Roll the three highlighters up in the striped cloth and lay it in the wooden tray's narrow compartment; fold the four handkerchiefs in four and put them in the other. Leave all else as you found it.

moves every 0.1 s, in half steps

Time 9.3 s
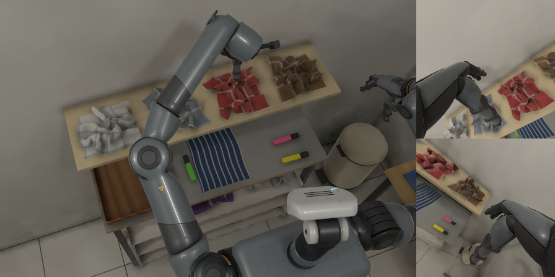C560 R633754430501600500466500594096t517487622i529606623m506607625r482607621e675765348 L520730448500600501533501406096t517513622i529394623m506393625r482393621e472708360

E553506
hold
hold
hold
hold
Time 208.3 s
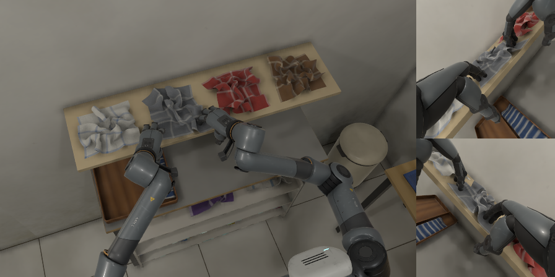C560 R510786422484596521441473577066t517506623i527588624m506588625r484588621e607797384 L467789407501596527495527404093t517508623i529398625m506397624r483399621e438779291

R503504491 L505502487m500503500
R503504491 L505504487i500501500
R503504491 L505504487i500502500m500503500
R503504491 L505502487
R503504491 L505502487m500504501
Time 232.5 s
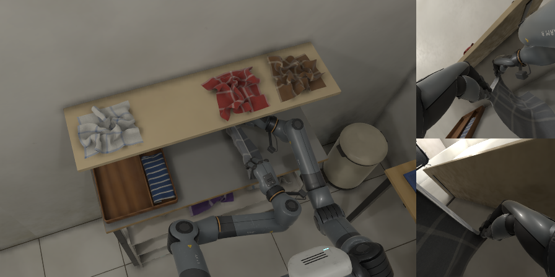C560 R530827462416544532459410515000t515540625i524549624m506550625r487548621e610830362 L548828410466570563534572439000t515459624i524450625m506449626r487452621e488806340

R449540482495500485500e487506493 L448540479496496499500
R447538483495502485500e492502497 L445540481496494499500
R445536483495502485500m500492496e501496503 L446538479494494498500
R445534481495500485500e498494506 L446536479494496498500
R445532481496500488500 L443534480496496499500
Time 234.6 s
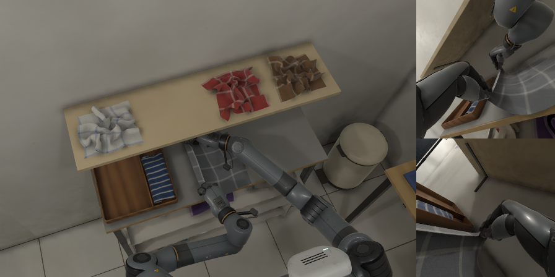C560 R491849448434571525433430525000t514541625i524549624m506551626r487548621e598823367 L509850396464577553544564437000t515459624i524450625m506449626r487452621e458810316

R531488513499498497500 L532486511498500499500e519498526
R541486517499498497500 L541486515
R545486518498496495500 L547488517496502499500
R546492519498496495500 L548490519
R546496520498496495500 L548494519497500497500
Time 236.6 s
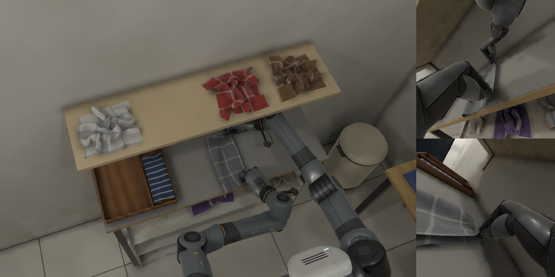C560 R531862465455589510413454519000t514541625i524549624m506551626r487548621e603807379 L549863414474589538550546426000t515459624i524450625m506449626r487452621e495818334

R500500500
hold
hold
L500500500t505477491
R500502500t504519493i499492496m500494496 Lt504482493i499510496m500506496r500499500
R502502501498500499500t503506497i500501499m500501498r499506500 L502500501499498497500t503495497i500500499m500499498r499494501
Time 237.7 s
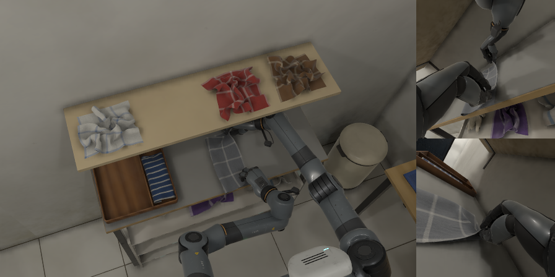C560 R532862466457590510412456520003t518538623i525558624m506556624r487556621e602806379 L550863414475590536551544426005t517463623i525441624m506443624r487444621e496818334

R515496501t500493500i501507500m500507500r499507500 L507496492498502499500t500507500i500495499m500493500r499493500
R519494500499502497500i500502501 L510494484t499504500i500498500m500497500
R524492498499504497500t499491500i501507501m500509500r499510500 L512492479499504497500t500509500i501493501m500492500r499491500
R527488495500506500500t499496501i500502501m500504501r500504500 L510490478499506497500t500504500i500498500m500497500r500496500
R532484482500512500500t500492500i501507500m500507500r499508500e586542473 L498482476498514499500t500507500i501493500m500493500r499493500
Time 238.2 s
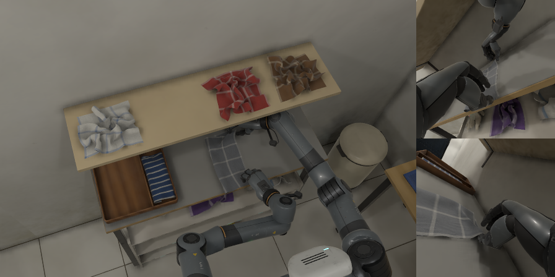C560 R538860465459591511412458524020t517529624i525565625m506565625r486565621e611811377 L552861409478591536548542423019t517471623i525435624m506436624r486435621e494819334

R534478465500516500500t500498500i500502500m500502500r500502500 L486474474497524501500t500502500i500498500m500498500r500498500e439482493
R532476452500518500500t500495500i501505500m500505500r500505500 L475472474500530500500t500506500i501494500m500494500r500495500e421474489
R529474447500520500500t500498500i500501500m500502500r500501500 L470476477500532500500
R528478440499520502500t500496500i500503500m500503500r500503500 L466482482500530500500i500497500r500497500
R527482435499522502500t500498500 L465490485500528500500
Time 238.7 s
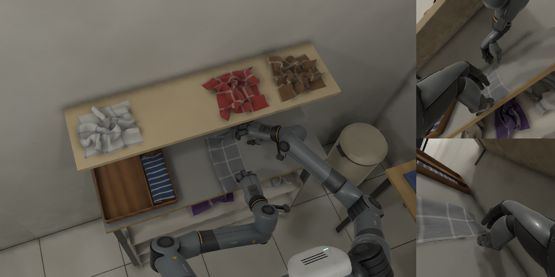C560 R547854451463591518418459540030t517524623i526570625m506570624r485570621e637821366 L545854403489591541525542413031t517477623i526429624m506429624r485429621e475813329

R525490430499520502500 L464498489498528499500
R517496428499518502500 L465502492498528499500
R511502427500518500500e520548424 L463506496501526498500e442464467
R504506427500518500500 L463508497501526498500
R503512427500516500500 L464510500500524500500
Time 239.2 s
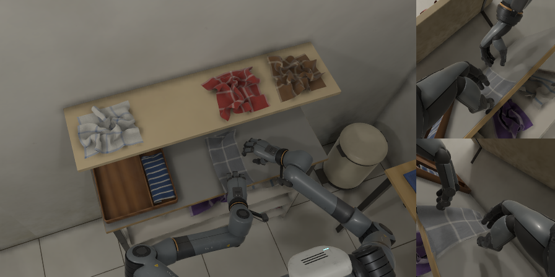C560 R551854431466591525427458554031t517523624i526571625m506571624r485571621e647832346 L536855401499591542502542409032t517477623i526429624m506429624r485429621e458804320

R498516427500514500500 L465514503500520500500
R494520428500514500500 L466518505498518499500
R491522431500512500500 L468520508499516497500
R490520445500508500500 L473518510501512498500
R492514461500506500500 L482514509500508500500
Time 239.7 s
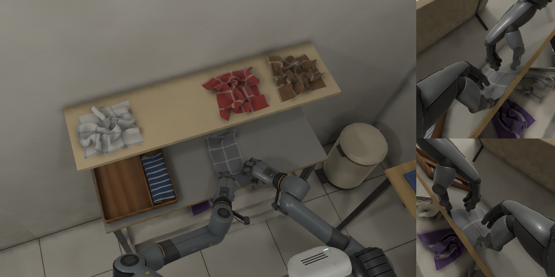C560 R549860414468591528433458561031t517523624i526571625m506571624r485571621e644842326 L528860403506591542488542410032t517477623i526429624m506429624r485429621e451801313

R497508480 L490510505500504500500
hold
hold
hold
R499508497t500498500i500502500m500502500r500501500 L500506500t500501500i500499500m500499500r500498500
R499516497t500497500i500503500m500503500r500503500 L500516500t500504500i500496500m500497500r500496500
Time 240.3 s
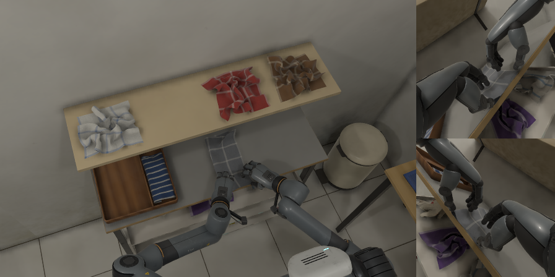C560 R549861412469591528434458562032t517523624i526571625m506571624r485571621e642843322 L527862403506591542487542410032t517477623i526429624m506429624r485429621e451801312

R498526495t500496500i500504500m500504500r500504500 L500526500m500496500e506510502
R498530495501500498500i500502500m500502500 L501530503e507510505
R498526495t500497500i500503500m500503500r500503500 L499526504t500503500i500498500m500497500r500498500
R499520497 L500520500500502500500
R499510497r500501500
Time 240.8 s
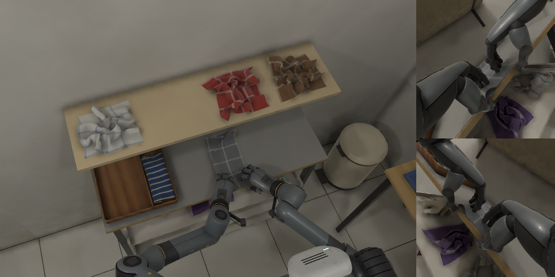C560 R548868411469591529433458562041t517518624i526576625m506576624r485576621e641844320 L527869404507591542486542410041t517482623i526425624m506424624r485424621e452804313

L500502500
hold
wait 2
R500502500 L500502500
hold
R500502500 L500502500
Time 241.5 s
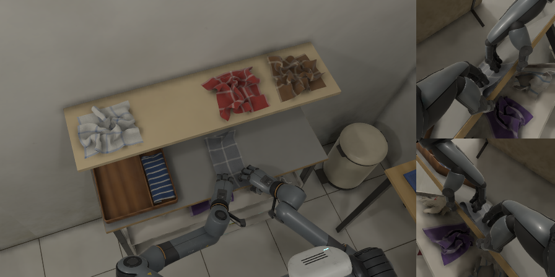C560 R548868411469591529433458561042t517518624i526576625m506576624r485576621e641844319 L527869404507591542486542410042t517483623i526424624m506423624r485424621e453805313

R500504500 L500502500m500501500
L501504498
R500502500
R501502498 L501502498
R502504494 L501502496
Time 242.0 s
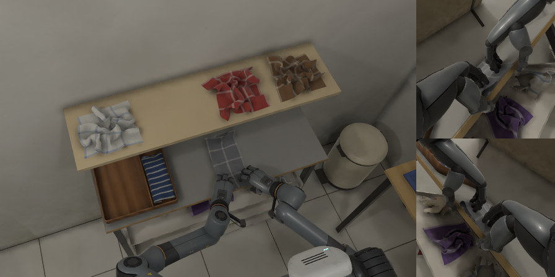C560 R548869411470591529433458562042t517518624i526576625m506576624r485576621e641844319 L528870404507591542486542410043t517483623i526424624m506423624r485424621e453805312

R503502492 L503502492
R503502491 L502502488
R504504489m500499500 L502502488
R505504487 L503502491m500502500
R504504489m500498500 L505502491
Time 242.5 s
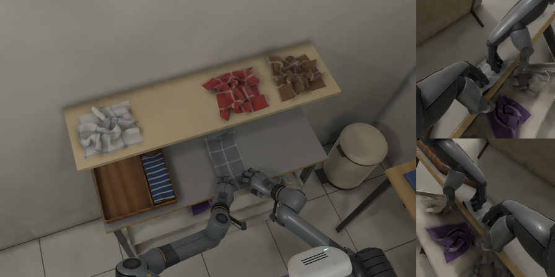C560 R549870408469591529433458561043t517518624i526576625m506578625r485576621e642844316 L528870401507591542486542410043t517483623i526424624m506423624r485424621e452805311

R504504489m500497500 L506502489
R503504491i500499500 L503502491m500503500
R503504492m500496500 L502502494
Lm500504500
Rm500495499 L501504498
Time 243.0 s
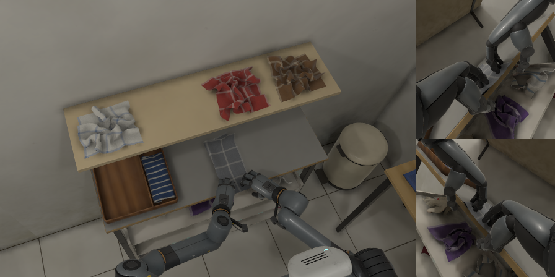C560 R550870406469591529433457561043t517518624i526576625m506578625r485576621e643844314 L529869399507591542486542410043t517483623i526424624m506423625r485424621e452806311

hold
Rm500495499
Rm500495499 Lm500505499
hold
Rm500495499 Lm500506499
Rm500495499
R502500501499498502500t500503500i500499500m500498500r500495500 L500500500502500501500t500498500m500503499r500504500
R502494501502498505500t501508499i500496500m500498500 L498496499506500500500t501492499i500504500m500503499r500505500
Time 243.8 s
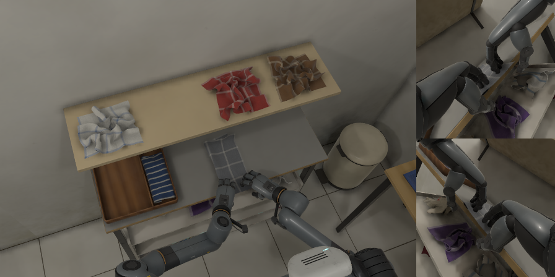C560 R550869406468590529433457560040t517519624i526575625m506575624r485574621e643844315 L529869399507590543486544411041t517482623i526424624m506425624r485426621e452806310

R501494503507500509500t500501500i500499500m500500501r500497500 L497494501511500498500t500500501i500500501m500501500r500503500
R499496502512500515500t500506500i500496500m500498500r500496500 L499496502518500498500t500495500i500503500m500502500r500504500
R497502501515500518500t500500501i500498500r500499500 L502502501522498497500t500501500r500501500
R499504502517502519500t500502500r500497500 L504504501525500496500t500497500m500501500r500503500e510528484
R499504502517502517500t501508498i500495499m500496499r500499500 L501506503525500496500t500493499i500505500m500502500r500503500
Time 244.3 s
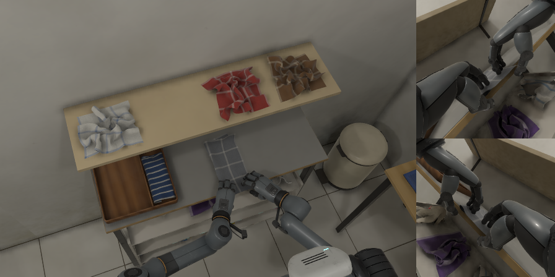C560 R549869407455580540441440554032t517523624i526571625m506573624r485570621e643844309 L529869400509580560488560421034t517478623i526428624m506427624r485430621e453812306

R499506502517500517500t500501500i500497500m500496500 L501506503525500496500t500497500i500503500m500504500r500501500
R498506499514500515500t500501500i500497500m500496500r500499500 L502506501520500497500t500498500i500504500m500505500r500501500
R498506499511500512500t500501500m500500501 L502504501516500497500t500499500i500501500m500501500r500503500
R500502500507500509500t500499500m500499500 L499502502511500500500t500492498i500505499m500501499
R500500500t500504500i500498500m500499500 Lt500500501i500501500m500501500r500501500
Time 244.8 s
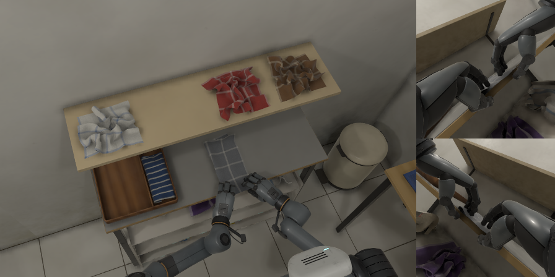C560 R549870407447570548449428547026t517527623i525568624m506570625r485568621e642844305 L530870401510570571489572431022t517471622i525433624m506431624r486434621e456817304

Rt500510498i500494499m500496499 Lt500494499i500504499m500503500r500503500
Rt500501500i500499500m500499500 Lt500504501i500498501m500501501r500498500
Rt500496500i500502500
R500500500499500497500t500491502i500505501m500502501r500501500
R502498501498500495500t500494501m500502500
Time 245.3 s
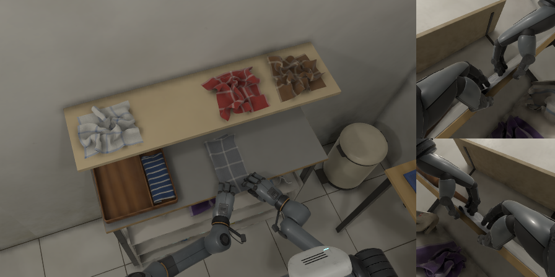C560 R549870407448571547448429548026t517526623i525568625m506569625r485569621e642844305 L530870401510570571489572431025t517474623i525432625m506432625r486432621e456817304

R503498499494500494500t500494500i500505500m500504500r500504500
R505496498491500490500
R505496498489500488500t500496500i500504500m500504500r500504500
R505496498489500488500t500496500i500504500m500504500r500504500
R505496498489500488500t500495500i500505500m500505500r500505500
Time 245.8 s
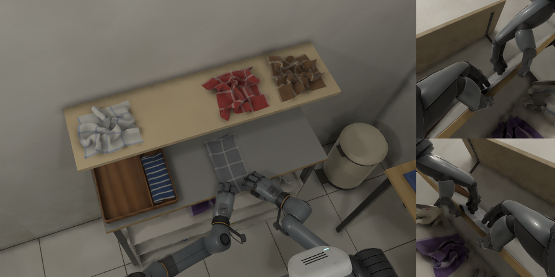C560 R550869407455579541441439554038t517520623i526574625m506574625r485574621e643844307 L530870401510570571489572431026t517474623i525432625m506432625r486432621e456817304

R505498498489500488500t500495500i500505500m500505500r500505500
R505498498489500488500t500496500i500504500
R503496497489500488500t500495500i500505500m500505500r500505500
R503496497489500488500t500496500
R505498498488500487500t500494500i501506500m500506500r499506500
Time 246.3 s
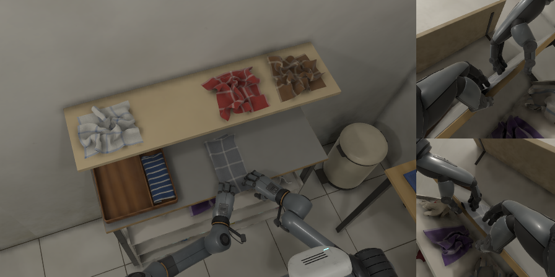C560 R552869406465588532435452559052t517513623i527581625m506581625r484581621e645843311 L530870401510570571489572431026t517474623i525432625m506432625r486432621e456817304

R505498498488500487500t500496500i500503500m500503500r500503500
R503498499489500488500t500494500i501506500m500506500r499506500
R501498498489500488500t500496500i500503500m500503500r500503500
R503496497489500488500t500494500i501506500m500506500r499506500
R503498497489500490500t500497500i500503500m500503500r500503500
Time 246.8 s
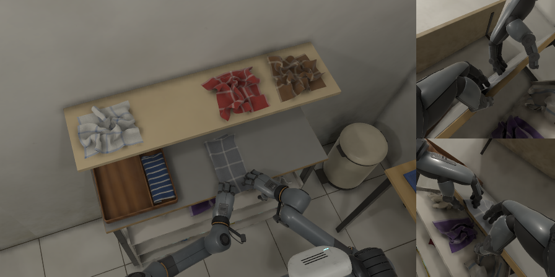C560 R553868405476594523430467564066t517505623i527588625m506588625r484588621e646842317 L530870401510570571489572431026t517474623i525432625m506432625r486432621e456817304

R503500499492500493500t500495500i500505500m500505500r500505500
R501498498496500494500
hold
hold
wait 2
R500502500
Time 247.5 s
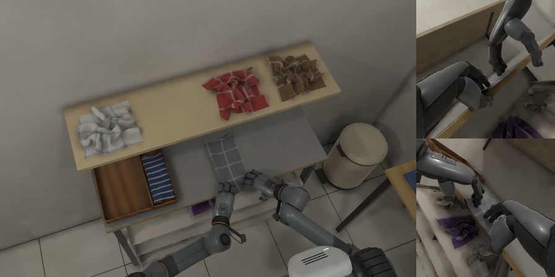C560 R554868404479596520430471565074t517502623i528592625m506592625r483592621e646842319 L530870401510570571489572431026t517474623i525432625m506432625r486432621e456817304

hold
R500504500
hold
R499502504
R497502508
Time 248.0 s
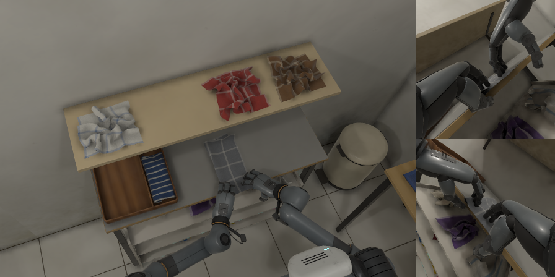C560 R553869405479596520429471565074t517502623i528592625m506592625r483592621e645842320 L530870401510570571489572431026t517474623i525432625m506432625r486432621e456817304

R496504511
R495504515
R494502517
R494504517
R494502517
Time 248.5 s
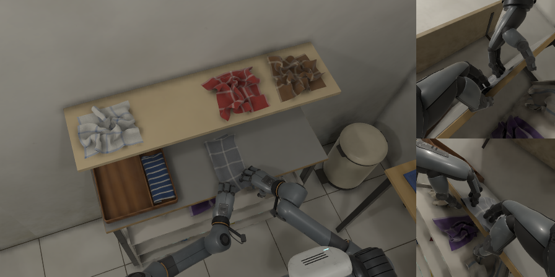C560 R552870409479596520430471565074t517502623i528592625m506592624r483592621e644842323 L530870401510570571489572431026t517474623i525432625m506432625r486432621e456817304

R494502517
R494504517
R494504517
R495504515
R497502516
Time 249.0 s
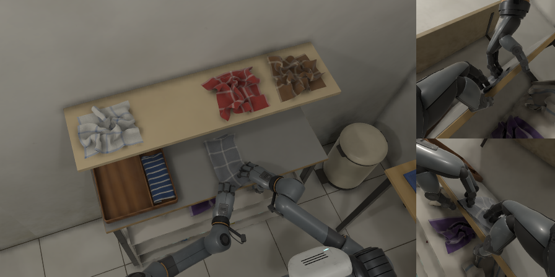C560 R550870413479596521430470565074t517502623i528592625m506592624r483592621e642842327 L530870401510570571489572431026t517474623i525432625m506432625r486432621e456817304

R497502514m500501501
R496504511
hold
hold
R500504500498500499500 Lm500501499
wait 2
R501504498
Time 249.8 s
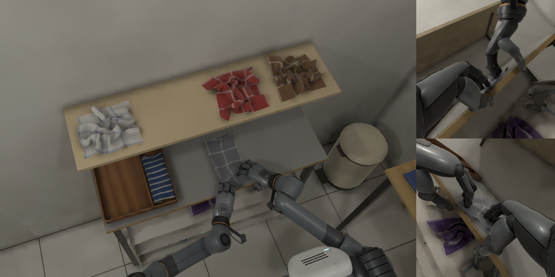C560 R550870415479596520430470565074t517501623i528592625m506592625r483592621e641842329 L530870401510570571489572431026t517474623i525432625m506432624r486432621e456817304

R502502494
R503504491
R505504487m500499500 Lm500501500
R505502485
R505502485m500497499
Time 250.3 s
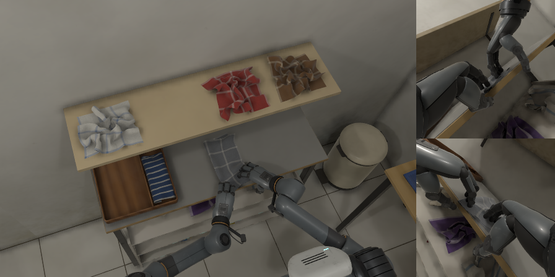C560 R551870412479596520430471565076t517501623i528592625m506595625r483592621e642842327 L530870401510570571489572431025t517474623i525432625m506432624r486432621e456817304

R505504485m500496499
R505504485 Lm500499500
R505502485m500496500
R505502485
R505502487i500499500
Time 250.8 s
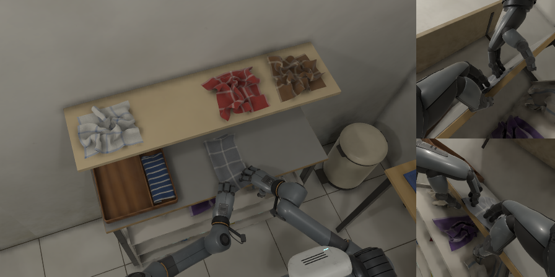C560 R552870409479596520430471565075t517501623i528592625m506593624r483592621e644842323 L530870401510570571489572431026t517474623i525432625m506432624r486432621e456817304

R505504487m500496501
R505504485
R505502485
R505504485
R505504487m500495500
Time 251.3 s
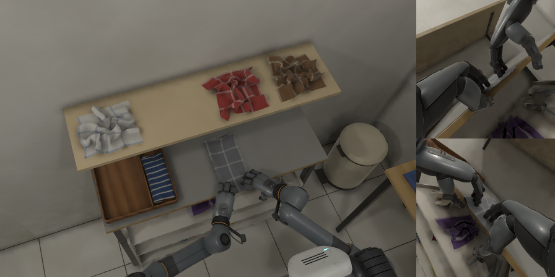C560 R553870405479596520430470565075t517501623i528592625m506593625r483592621e645842320 L530870401510570571489572431026t517474623i525432625m506432624r486432621e456817304

R504504489
R503504491
hold
Rm500495500
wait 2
R500498500501500503500t500502500i500499500m500496500r500499500
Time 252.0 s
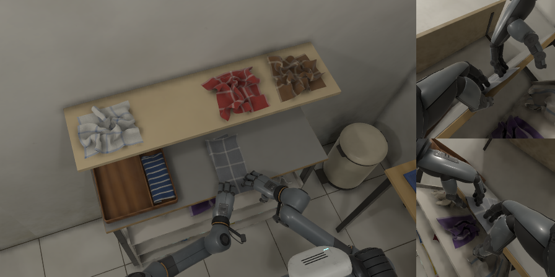C560 R554870404478595521430470564074t517501623i528592625m506592624r483592621e646842318 L530870401510570571489572431026t517474623i525432625m506432624r486432621e456817304

R500498500502500505500t500504500i500497500m500499500r500498500
R499496502506500508500t500505500m500499500r501493500
R499494504507500509500t500510500i500494500m500498500
R497496503509500510500t500504500m500495500r500497500
R495502502509500512500t500506500i500496500m500497500r500496500
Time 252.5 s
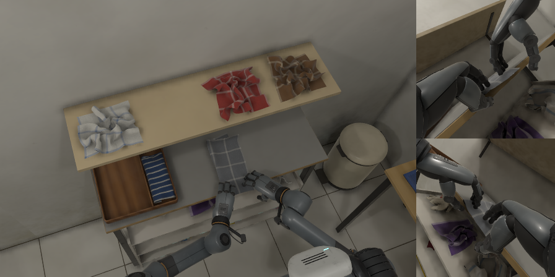C560 R553869404471592526432460562060t517510623i527585625m506587625r484586621e646842315 L530870401510570571489572431026t517474623i525432625m506432624r486432621e456817304

R497504503511500512500t500501500i500498500r500498500
R497504503511500510500t500504500i500495500m500495500r500495500
R497502503511500510500
R496502505509500510500t500504500i500495500m500495500r500495500
R496502505509500510500t500504500i500496500m500495500r500496500
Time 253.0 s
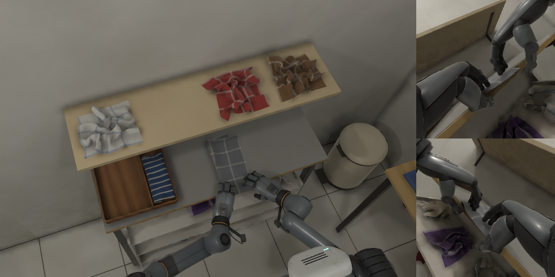C560 R551869406462585535437448558050t517514623i527580625m506582625r484580621e645843310 L530870401510570571489572431026t517474623i525432625m506432624r486432621e456817304

R495502502511500512500t500504500i500495500m500495500r500495500
R495502502511500512500t500503500i500496500m500495500r500496500
R497500503509500510500t500504500i500495500m500495500r500495500
R497502503509500510500i500496500m500495500r500496500
R497502503511500512500t500504500i500495500m500495500r500495500
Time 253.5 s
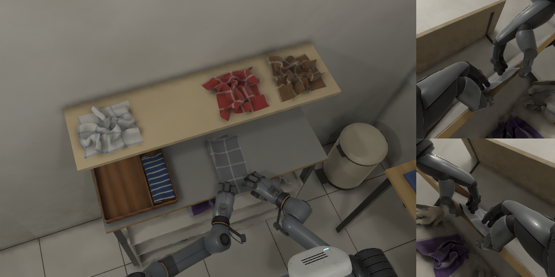C560 R550870407453577543443436552038t517519623i526573625m506574625r485573621e644844307 L530870401510570571489572431026t517474623i525432625m506432624r486432621e456817304

R497502503511500512500t500504500i500496500m500495500r500496500
R497500503509502510500t500504500i500496500m500495500r500496500
R497500503507502509500t500504500
R497502501506500506500t500501500i500499500m500499500
Rt500507498i500496499m500498499
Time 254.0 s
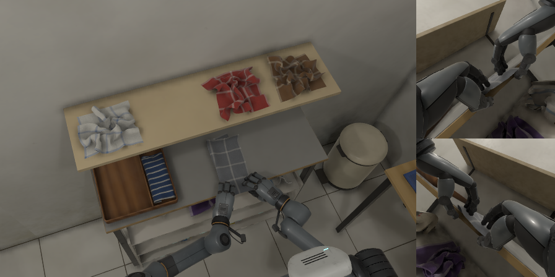C560 R549870408447570548449428547028t517524623i525568625m506568625r485568621e642844305 L530870401510570571489572431026t517474623i525432625m506432624r486432621e456817304

R500500500t500501500i500499500m500499500
Rt500507498i500496499m500498499
Rt501512497i499494498m500496499r501494500
R499500502t500499500i500501500m500500501r500498500 Lm500501500
R498500506t500495502m500502501r500501500 L501502504501500498500
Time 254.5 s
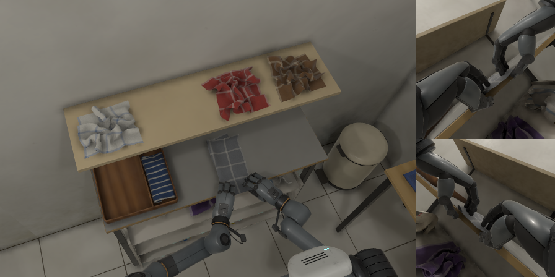C560 R549870408447570548448428547017t517532622i525564623m506566624r486565621e642844305 L530870401510570571489572431026t517474623i525432625m506432624r486432621e456817304

R495500509t499494503i500503502m500501501r500502500 L499502508t500499500i500502499m500502500r500501500
Rt500501500i500500501m500499499r500496500 Lt500496499i500504499m500501500r501506500
R499498502t500501500i500500501m500498500r500498500 L499496502t500499500i500503500m500501500r500502500
R501496498498500499500t500504500i500498500m500499500r500495500 L499494497498500499500t500498500i500501500r500504500
R501494498t500507499i500496499m500498500r500497500 L499494497496500501500t501493499i500503500m500502500r500503500
